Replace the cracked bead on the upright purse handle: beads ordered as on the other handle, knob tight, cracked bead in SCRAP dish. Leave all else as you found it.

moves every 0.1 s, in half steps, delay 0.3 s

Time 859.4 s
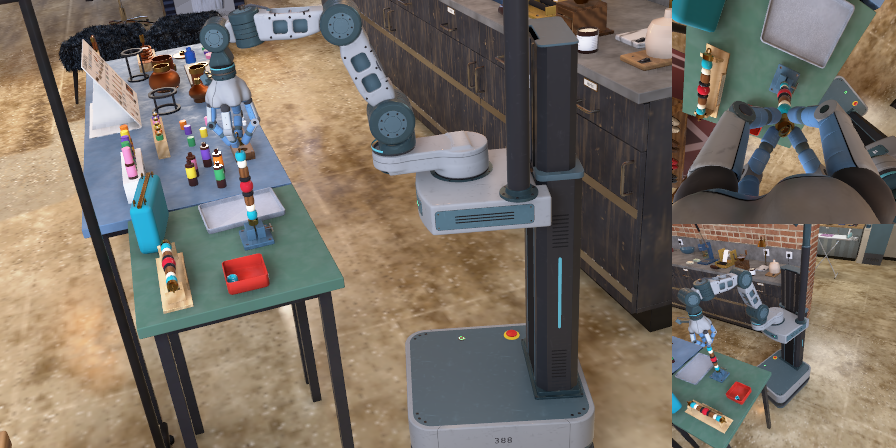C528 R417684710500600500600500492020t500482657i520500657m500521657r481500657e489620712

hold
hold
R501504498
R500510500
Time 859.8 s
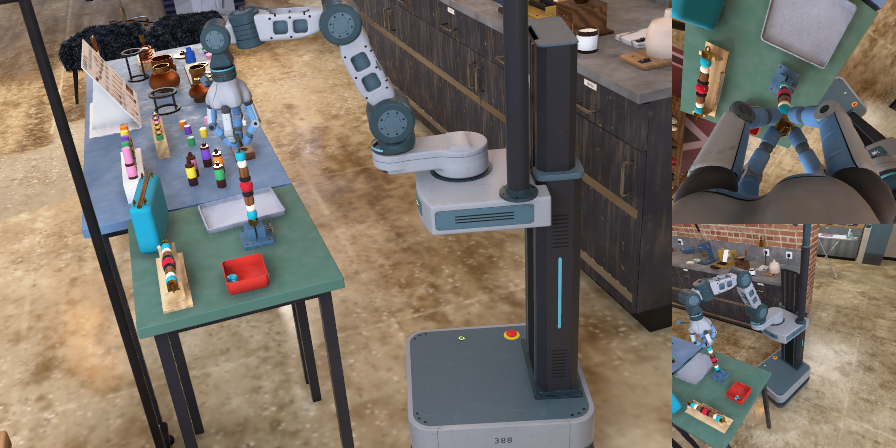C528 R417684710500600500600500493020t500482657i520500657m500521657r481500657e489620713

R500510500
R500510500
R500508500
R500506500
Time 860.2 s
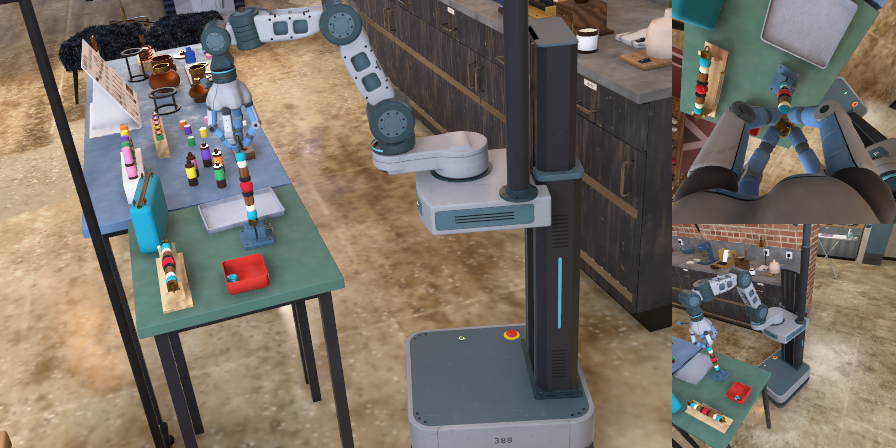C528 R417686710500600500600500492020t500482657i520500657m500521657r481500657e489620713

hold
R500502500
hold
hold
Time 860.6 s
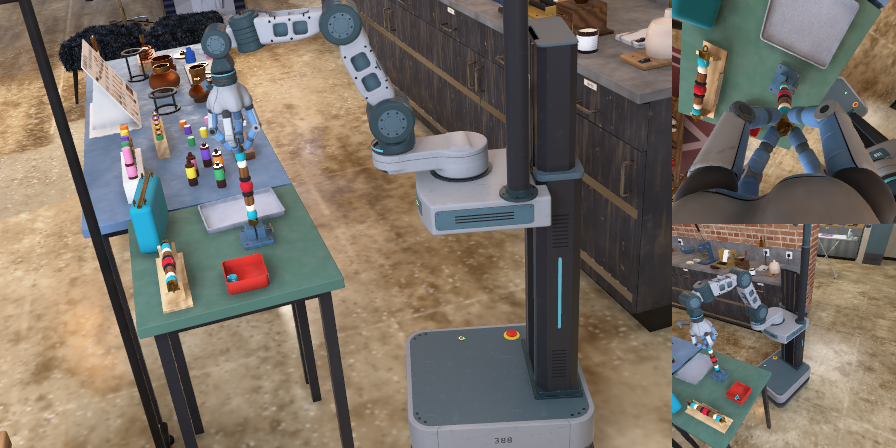C528 R417687710500600500600500492020t500482657i520500657m500521657r481500657e489620713

R500502500500546500500
R500502500500592500500
R500502500500612500500
R500502500500616500500
R500502500500616500500
R500502500500614500500
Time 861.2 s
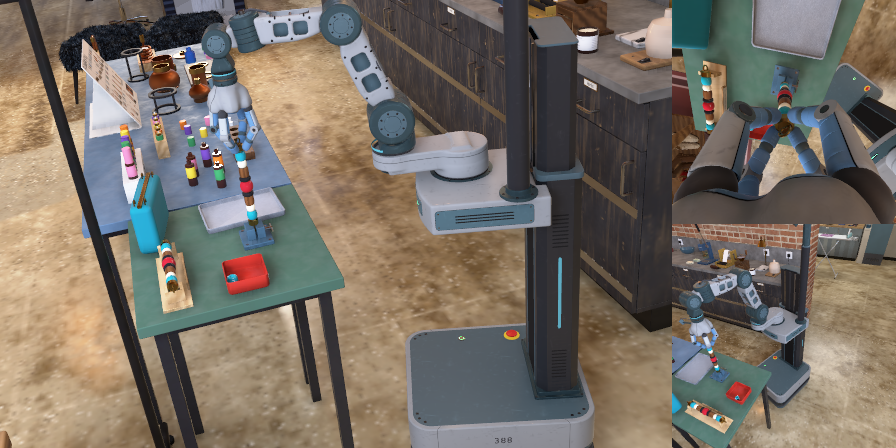C528 R417687710500600500592500461020t500482657i520500657m500521657r481500657e489620712

R500502497500614500500
R500502497500614500500
R498502499500614500500
R498502499500616500500
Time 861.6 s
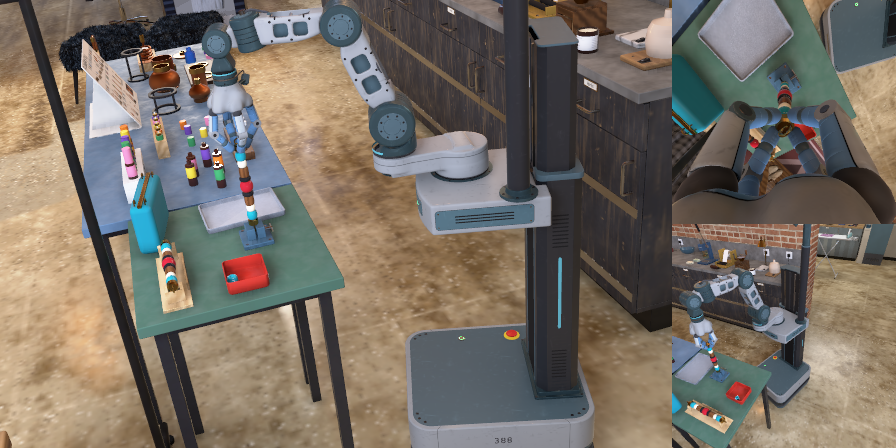C528 R417687710500600500533500406020t500482657i520500657m500521657r481500657e489620709

R498502499500616500500
R497502498498614499500e496504479
R497502498498614499500
R497502498500614500500
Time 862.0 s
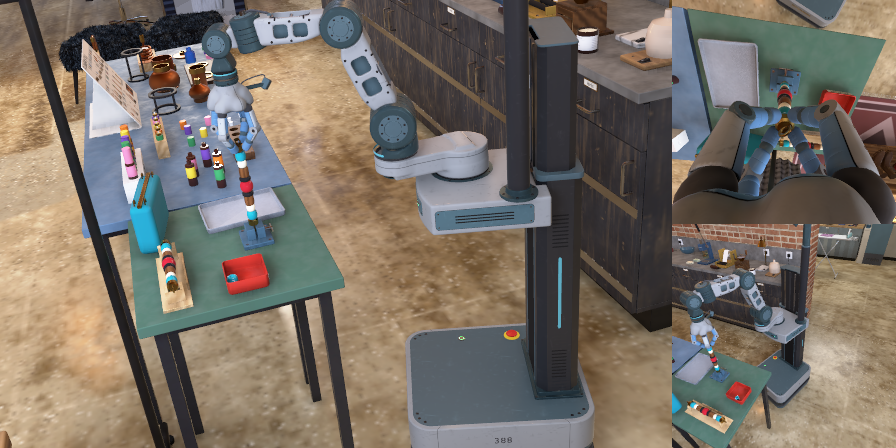C528 R417687710499600500452500412019t500482657i520500657m500520657r481500657e490620706

R497502498502614501500
R497502498500614500500
R496502499500616500500
R496502499500614500500
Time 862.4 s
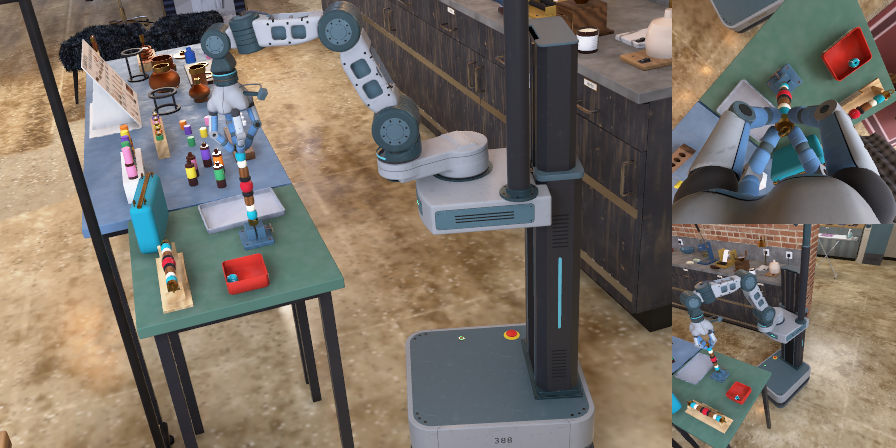C528 R417687710500600500403500476019t500482657i520500657m500520657r481500657e489620703

R496502499502614501500
R497502500502614501500
R497502500499616502500
R497502500499616502500
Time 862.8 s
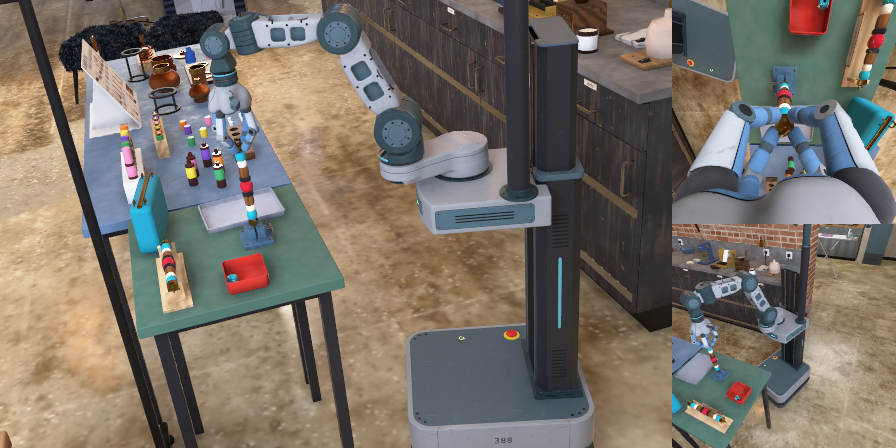C528 R417687710501600500423500564019t500482657i520500657m500520657r481500657e488622700

R497502500500614500500
R497502500500614500500
R497502500500614500500
R499502502502614501500
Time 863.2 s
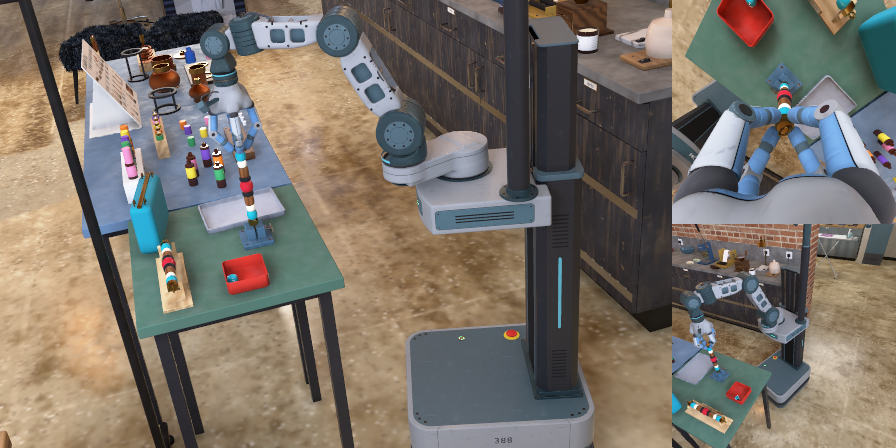C528 R417687710500600500486500599019t500482657i520500657m500520657r481500657e488622699

R499502502502614501500
R499502502500606500500
R499502502500568500500
R499502502500526500500
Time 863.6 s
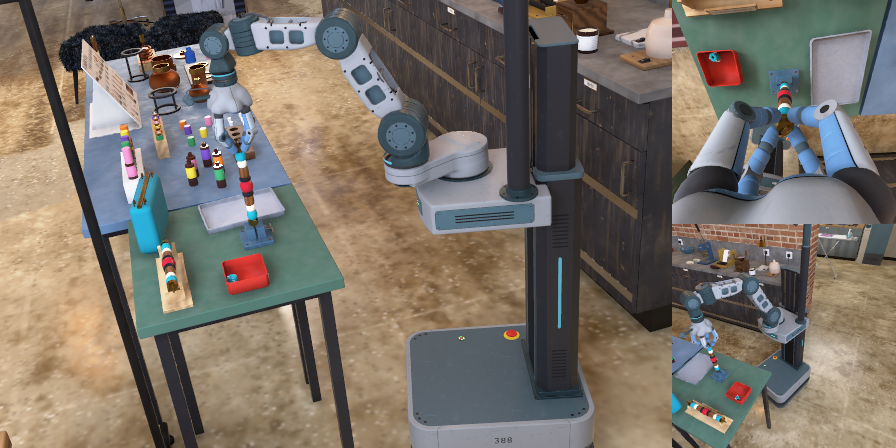C528 R417687710500600500564500577019t500482657i520500657m500520657r481500657e488623697

hold
hold
hold
R500500500500500500500
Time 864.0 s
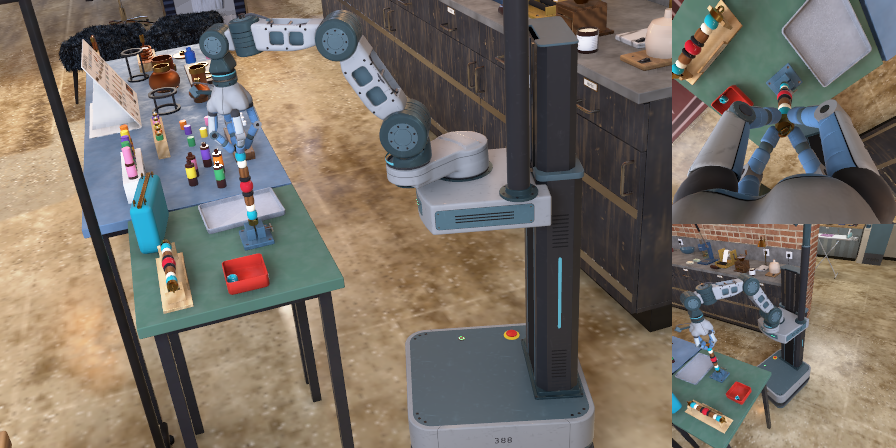C528 R417687710500600500594500535019t500482657i520500657m500520657r481500657e488624697

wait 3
R499502502500492500500t500506497i491500496m500490495r508500496
R499502502500482500500t500501499i499500499m500498499r501500499
R499502502500468500500t500498500i502500500m500502500r498500500
R500502500500454500500t500496500i504500500m500504500r496500500
R500502500500428500500t500492500i506500500m500506500r494500500
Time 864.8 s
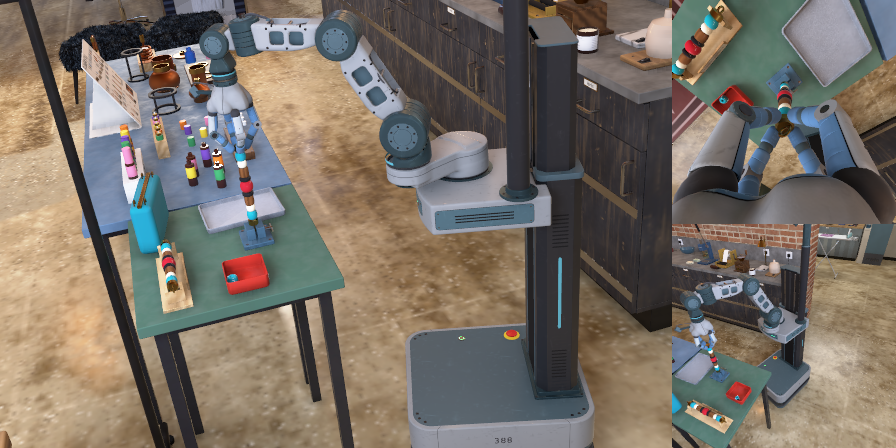C528 R417687710500600500593500537020t500482657i520500657m500521657r481500657e488624697

R500500500500404500500t500492500i507500500m500506500r494500500
R499500502500394500500t500495500i503500500m500503500r496500500
R500500500500392500500t500499500
R500500500500392500500m500499500
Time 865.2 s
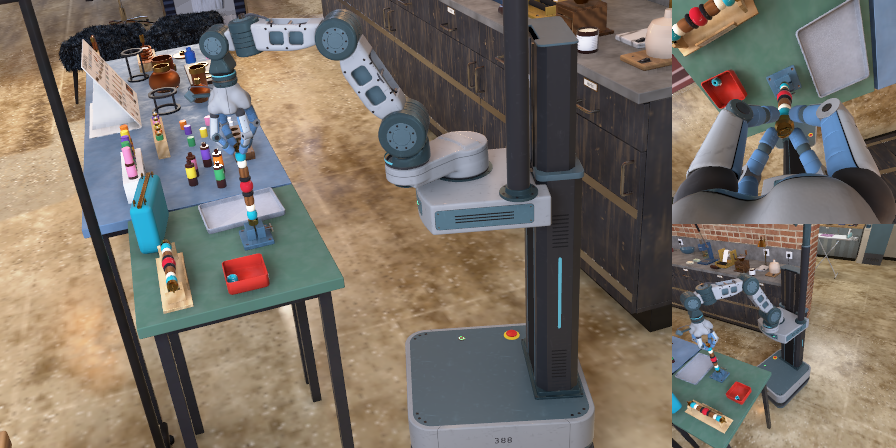C528 R417688710500600500575500567028t500477657i523500657m500524657r477500657e488623697

R500500500500392500500
R500500500500392500500i500500501
R502500501500390500500
R502500501500390500500
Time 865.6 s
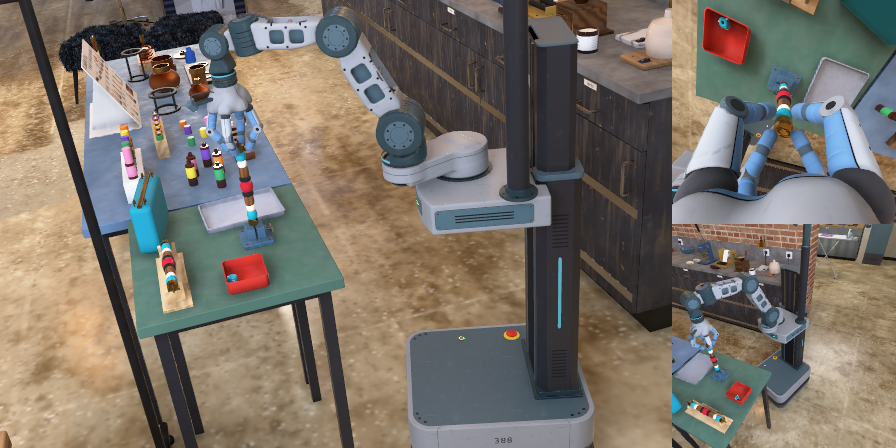C528 R417688710500600500496500600035t500473657i527500657m500527657r473500657e488622699

R500500500498392499500e499500507
R498500499498392499500
R500500500500392500500
R500500503500392500500
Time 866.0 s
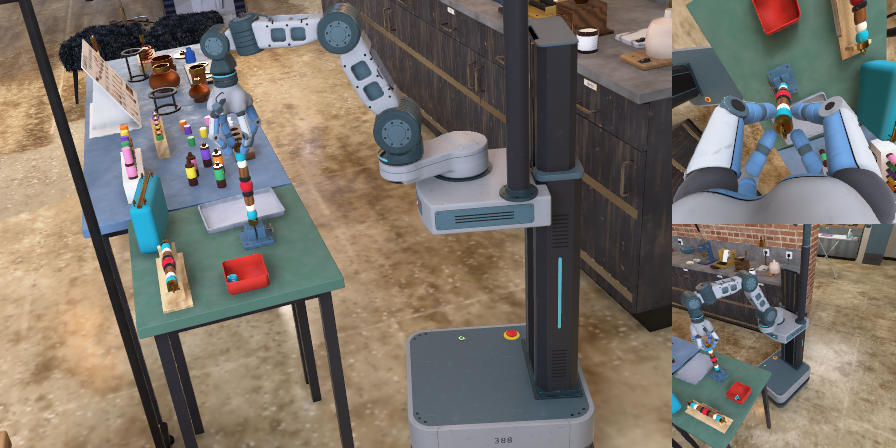C528 R417688710500600501432499573035t500473657i527500658m500527657r473500657e489621701

R500500500500392500500
R500500500500392500500
R500500500500392500500
R500500500500392500500
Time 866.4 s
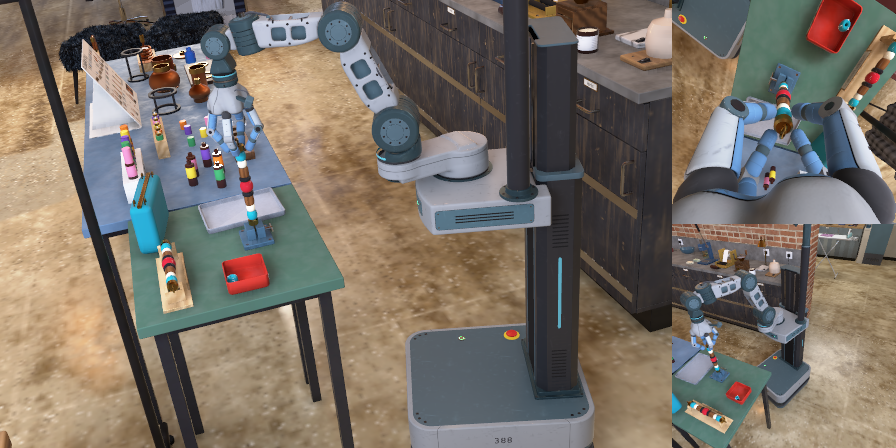C528 R417688710500600500400500502035t500473657i527500658m500527657r473500657e489620703

R500500500500390500500
R500500500500390500500
R500500500500392500500
R500500500500392500500
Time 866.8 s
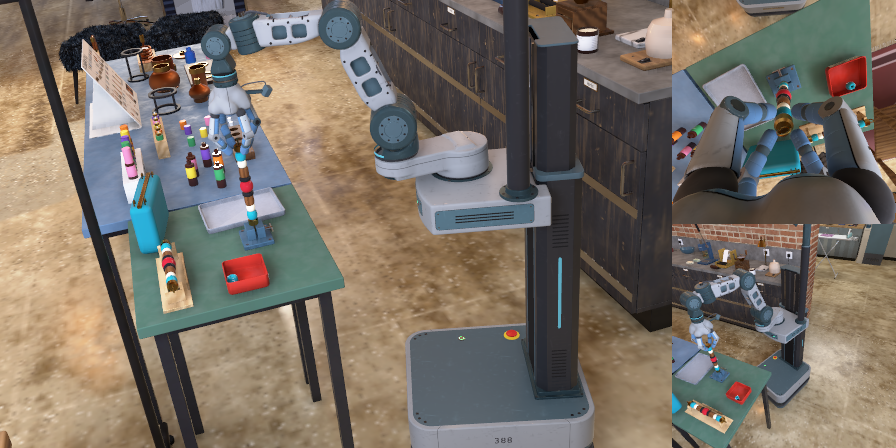C528 R417688710500600500436500423035t500473657i527500658m500527657r473500657e489620707

R500500500500392500500e499498507
R500500500500392500500
R500500500500392500500
R502500501500392500500
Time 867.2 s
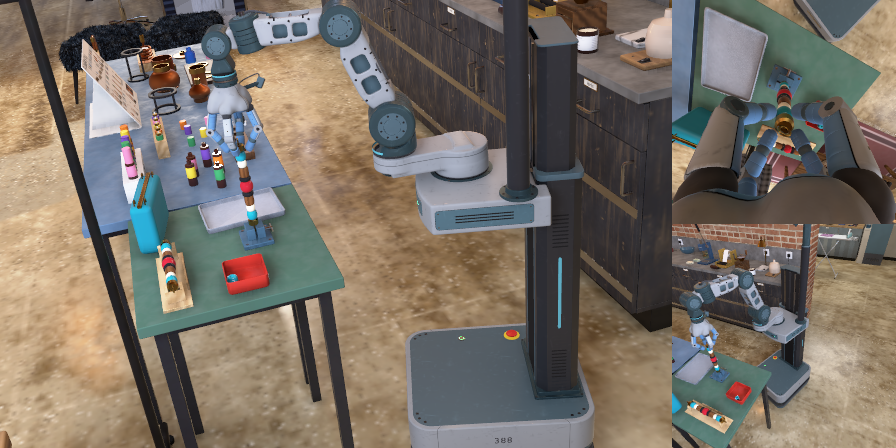C528 R417688710500600500501500400035t500473657i527500658m500527657r473500657e489619709

R502500501500392500500
R500500500500392500500
R500500500500398500500
R500500500500436500500
